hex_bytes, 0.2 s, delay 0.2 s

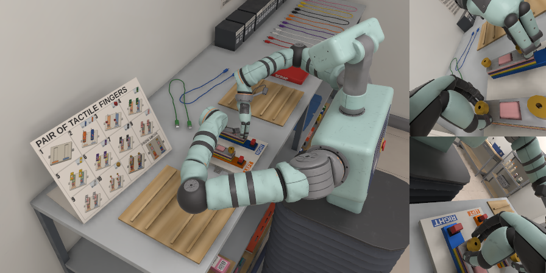R 159 928 1036, 0 100 1, -11 1 -99, 26, tips 13 20 105, 18 58 105, 3 59 105. L 34 929 985, 0 100 -2, 16 -2 -99, 26, tips 13 -21 104, 18 -59 106, 3 -59 106. Base. Camera 1847, 1 68 74, 100 -1 0

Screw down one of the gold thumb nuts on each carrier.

7FF7FA7FE80A7F6603AD58008008008008008008008008008007F57F78207FB5F5ACD800800800800800800800800800800800800
